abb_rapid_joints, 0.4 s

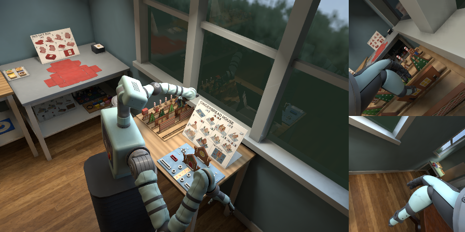R joints 0 61 45 130 155 164 152, 307 -517 278, 0 0 -100, 70 -71 0, 81, tips 13 -10 103, 18 89 104, 3 90 105. L joints 83 46 -98 44 112 -108 158, 589 431 101, 0 0 -100, 28 -96 0, 21, tips 13 -22 104, 18 -57 105, 4 -56 105. Torso joints 293. Base. Camera -182 -951 1297, 35 68 -64, 91 -42 5
T_ROB_R: MoveAbsJ [0.0,61.3,45.4,129.7,155.1,163.6,152.0], vmax, fine, tool0;
T_ROB_R: g_MoveTo 80.6;
T_ROB_R: Set_thumb [12.6,-10.3,103.3];
T_ROB_R: Set_index [17.8,89.0,104.3];
T_ROB_R: Set_middle [3.4,89.6,105.3];
T_ROB_L: MoveAbsJ [83.3,45.9,-97.5,43.8,112.2,-108.3,158.1], vmax, fine, tool0;
T_ROB_L: g_MoveTo 21.4;
T_ROB_L: Set_thumb [12.5,-22.5,104.5];
T_ROB_L: Set_index [17.6,-56.6,105.1];
T_ROB_L: Set_middle [3.7,-56.2,105.2];
Set_torso [293.0];
Set_base [0.0,0.0,0.0];

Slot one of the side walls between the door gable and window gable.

T_ROB_R: MoveAbsJ [0.0,61.3,45.5,129.8,155.1,163.6,152.0], vmax, fine, tool0;
T_ROB_L: MoveAbsJ [79.9,42.4,-97.1,38.5,109.5,-104.3,155.5], vmax, fine, tool0;
T_ROB_L: g_MoveTo 22.0;
T_ROB_L: Set_thumb [12.7,-22.8,105.0];
T_ROB_L: Set_index [17.6,-56.7,105.1];
T_ROB_L: Set_middle [3.7,-56.3,105.2];
Set_base [0.1,0.1,0.0];
